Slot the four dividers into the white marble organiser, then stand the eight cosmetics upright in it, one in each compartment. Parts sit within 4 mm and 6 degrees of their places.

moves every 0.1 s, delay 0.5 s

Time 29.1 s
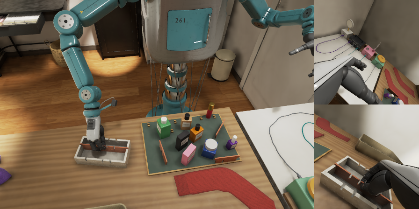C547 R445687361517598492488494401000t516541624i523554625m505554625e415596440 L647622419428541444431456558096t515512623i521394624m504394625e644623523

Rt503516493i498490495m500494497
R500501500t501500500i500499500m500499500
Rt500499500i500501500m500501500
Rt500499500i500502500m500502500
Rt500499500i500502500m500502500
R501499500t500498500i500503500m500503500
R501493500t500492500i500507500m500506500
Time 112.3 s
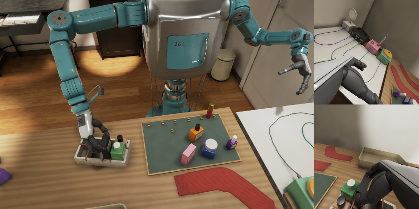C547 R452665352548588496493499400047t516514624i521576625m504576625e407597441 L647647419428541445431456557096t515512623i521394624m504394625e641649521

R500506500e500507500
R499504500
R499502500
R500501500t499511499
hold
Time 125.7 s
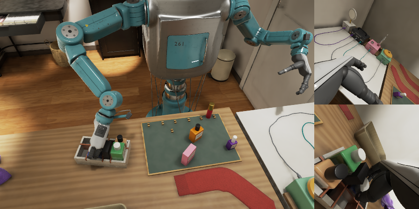C547 R441679353460591505488500401046t516514626i522575626m505575626e420598422 L647647419428541445431456557096t515512623i521394624m504394625e641649521

R515466500499503495500t499497500i499504500m499504500
R527468500499505492500
R539479499499507489500e510491489
R547492499498508487500e515494484
R549500499497509486500e516498484
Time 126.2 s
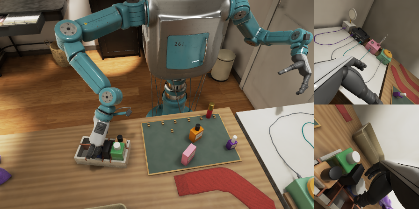C547 R441672353461592505487499401071t516504625i522589625m505589625e418595424 L647647419428541445431456557096t515512623i521394624m504394625e641649521

R549501500496509485500e519501483
R549503500495509485500
R550504500495509485500
R550503500495509486500
R550502500494509486500
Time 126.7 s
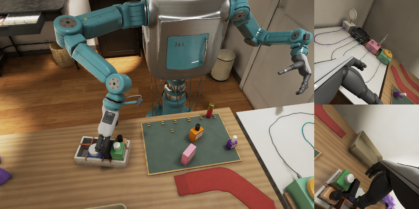C547 R460661352479598505476500403075t515502625i521592625m504591626e424592419 L647647419428541445431456557096t515512623i521394624m504394625e641650521

R550503501493509486500
R550504501493509486500
R550504501493509487500
R549503500492509487500e531510486
R548504500492508487500
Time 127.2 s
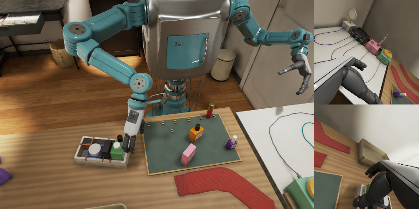C547 R488663352506600498459500409075t515502625i521592625m504591626e435595410 L647647419428541445431456557096t515512623i521394624m504394625e641650521

R546505501492508488500
R539506501493507490500
R531507501494506493500
R521509501496504495500
R512509500498502497500
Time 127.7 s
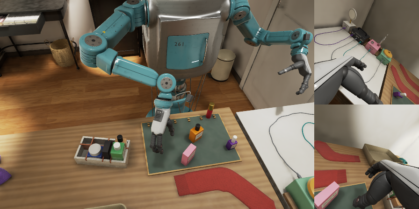C547 R515664352528594481445500417075t515502625i521592625m504592626e450601403 L647647419428541445431456557096t515512623i521394624m504394625e641650521

R505506500
R501502500499500499500
hold
hold
R499507500
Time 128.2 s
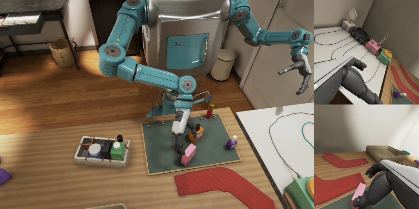C547 R533668352538587469436500423075t515502625i521592625m504591626e462608400 L647647419428541445431456557096t515512623i521394624m504394625e641650521

R500514500501500501500
R500518500
R500518499500499501500
R500515500
R500511500
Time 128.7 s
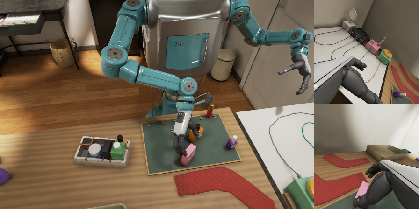C547 R534669352539586468436500423075t515502625i521592625m504591626e462609400 L647647419428541445431456557096t515512623i521394624m504394625e641650521

R500506500
hold
hold
hold
Rt500503500i500495500m500495500
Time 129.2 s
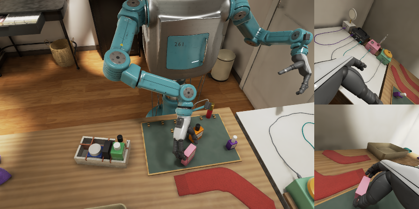C547 R533678352538587469437500422075t515502625i521592625m504591626e464613401 L647647419428541445431456557096t515512623i521394624m504394625e641650521

hold
Ri500495500m500495500
Rt500503500i500495500m500495500
Ri500495500m500495500
Rt500503500i500495500m500495500
Rt500503500i500495500m500495500
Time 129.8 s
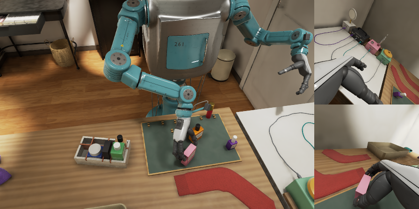C547 R533679352538587469437500422069t515504625i521588625m504588626e464614401 L647647419428541445431456557096t515512623i521394624m504394625e641650521

Rt500503500i500495500m500495500
Rt500498500i500499500m500498500
Rt500503500i500499500
Rt500508500i500497500m500499499
Rt501512499i500494499m500498499
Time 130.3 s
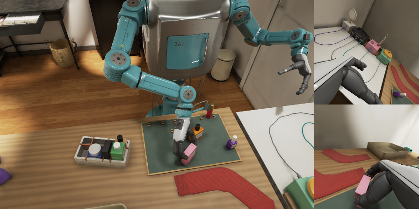C547 R533679352538587469437500422059t515507625i521581625m504581626e464614401 L647647419428541445431456557096t515512623i521394624m504394625e641650521

R499496500m500497499
R497489500500501500500t500510499i500492499m500495499
R491482501500503500500
R483477503500506500500
R473475505500508500500t501511500
R464475506500511500500
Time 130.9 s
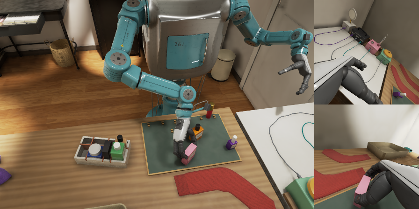C547 R533678352538587469437500422056t515509624i521579625m504580625e464613401 L647647419428541445431456557096t515512623i521394624m504394625e641650521

R457475507500513500500
R454477507500514500500
R453478508500515500500
R453478508501515500500
R453478508501515501500
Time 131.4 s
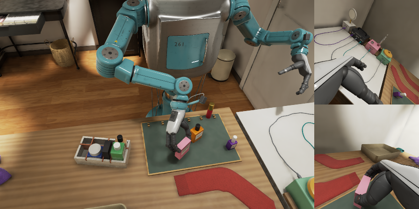C547 R522667353534587464428500431055t515508624i521578625m504579625e455607402 L647647419428541445431456557096t515512623i521394624m504394625e641650521

R452478507500515501500
R453477507500515500500e474487516
R453478508500515500500e473487518
R453478508500515500500e475489519
R453478507501515501500
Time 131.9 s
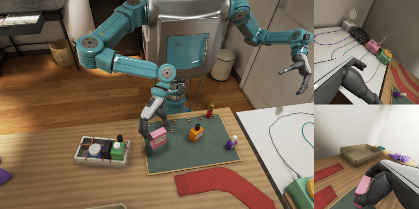C547 R497654357524587457412500452055t515509625i521578625m504579625e439601408 L647647419428541445431456557096t515512623i521394624m504394625e641650521

R453478507501514501500
R453478507500514500500
R453481507500515500500
R452487507500516500500
R458504506500514501500
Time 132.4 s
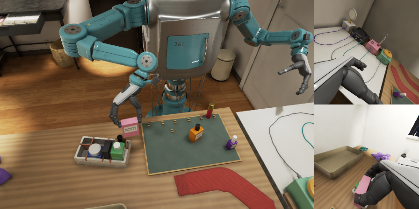C547 R471642361511587452402500478055t515509625i521578625m504579625e425596418 L647647419428541445431456557096t515512623i521394624m504394625e641650521

R470527505500509501500
R483543502500505500500
R493547501
R499543500
R501536500e504508495
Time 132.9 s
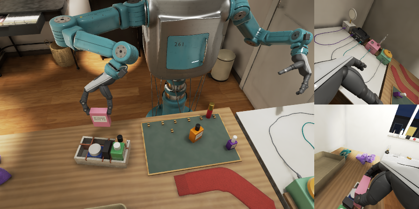C547 R444637365497587451400500506055t515509625i521578625m504579625e414594429 L647647419428541445431456557096t515512623i521394624m504394625e641650521

R501526500
R501516501
R500509501
R500505500
hold
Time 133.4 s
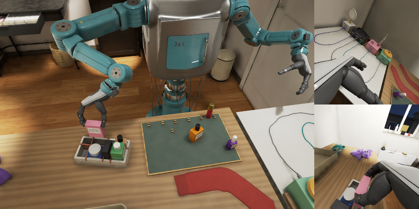C547 R441658365496587451400500509055t515509625i521578625m504579625e414601430 L647647419428541445431456557096t515512623i521394624m504394625e641650521

hold
hold
hold
hold
hold
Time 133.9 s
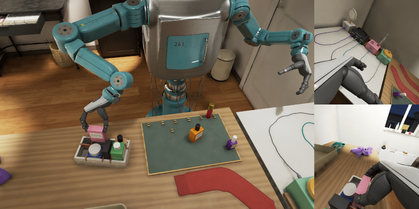C547 R441663366496587451400500509055t515509625i521578625m504579625e414602429 L647647419428541445431456557096t515512623i521394624m504394625e641650521

R498507500499500501500
R497514500499499501500
R497516500
R499514500499499500500
R500514501
R500515500
R500516500
R500515500
R500512500
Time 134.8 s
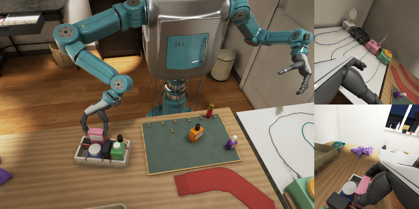C547 R440669366496586450400500508055t515509625i521578625m504579625e415605429 L647647419428541445431456557096t515512623i521394624m504394625e641650521

R500509500
R500507500
R500505500
hold
hold
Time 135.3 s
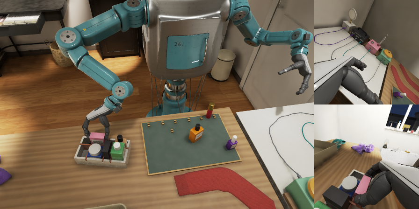C547 R440676366496586449400500508055t515509625i521578625m504579625e416607428 L647647419428541445431456557096t515512623i521394624m504394625e641650521

Rt500508500i500495500m500497500
R500500500t500503500i500498500m500499500
Rt500499500i500501500m500501500
R500499500t500499500i500501500m500501500
Rt500498500i500502500m500502500
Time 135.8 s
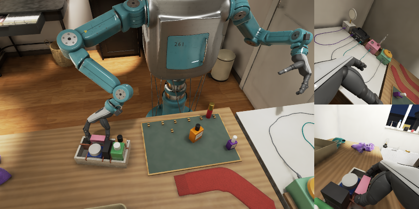C547 R440679366496586449400500508058t516507625i521580625m504580625e417608427 L647647419428541445431456557096t515512623i521394624m504394625e641650521

R500498500t500498500i500502500m500502500
R500493500t500497500i500503500m500503500
R500486500t500498500i500505500m500505500
R502477501t500501500
R507470503500499500500t500503500
R520469507501495500500
R532473511501491500500e504490494
R542483515502489500500
R547493516502488500500
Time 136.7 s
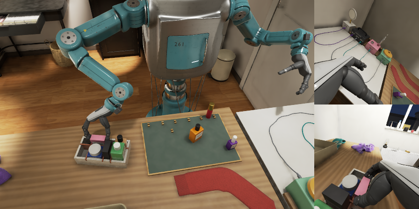C547 R440674366496586450400500508066t515504625i521585625m504585625e415606428 L647647419428541445431456557096t515512623i521394624m504394625e641650521

R549500517502487500500
R549501517501487500500e524501476
R550500517501487500500e531490471
R550500517502488500500e537483469
R549500517502488500500e543480470
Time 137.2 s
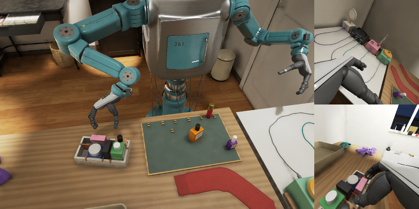C547 R456661371502587451400500494064t516507625i521586625m504586625e419603424 L647647419428541445431456557096t515512623i521394624m504394625e641649521

R549501517502487500500e543488474
R549501517502487501500
R549501517502487501500
R549500517502487500500
R550500517502487500500
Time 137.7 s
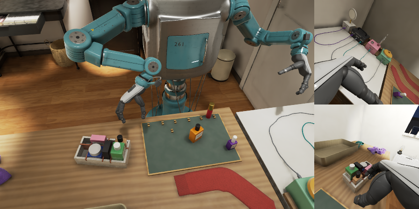C547 R483662381513588455404500471064t516507625i521586625m504586625e436598409 L647647419428541445431456557096t515512623i521394624m504394625e641650521

R550500517502487501500
R549501517502487501500
R549500517501487500500
R549500517501487500500
R550500517502487501500
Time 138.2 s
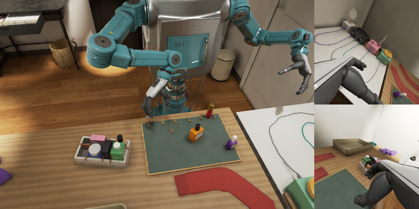C547 R509662390522590462414500449064t516507625i521586625m504586625e460599400 L647647419428541445431456557096t515512623i521394624m504394625e641650521

R550501517502487501500
R548501516501488500500
R545500515501488500500e533507509
R539501513501489500500e525517509
R532503511500491500500e519523509
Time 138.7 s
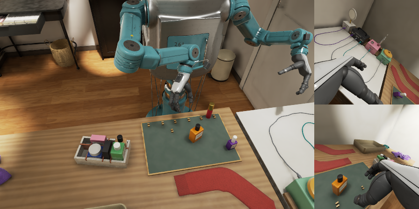C547 R536662399528591470428499430064t516507625i521586625m504586625e484601399 L647647419428541445431456557096t515512623i521394624m504394625e641650521

R522505507500494500500e512521507
R514505505500497500500e507514505
R506504503500498500500e504507503
hold
hold
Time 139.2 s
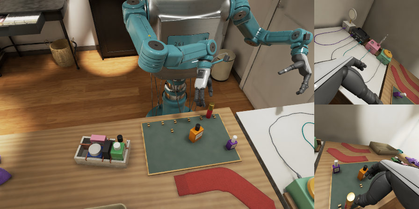C547 R560663408532592479445500417064t516507625i521586625m504586625e500607403 L647647419428541445431456557096t515512623i521394624m504394625e641650521

R500500499
R500501499t500502500i500497500m500497500
R500507500t500508500i500491500m500492500e497511501
R499513500t499511500i500488500m500488500e495521503
R499516499t499511500i500495500m500495500e494524504
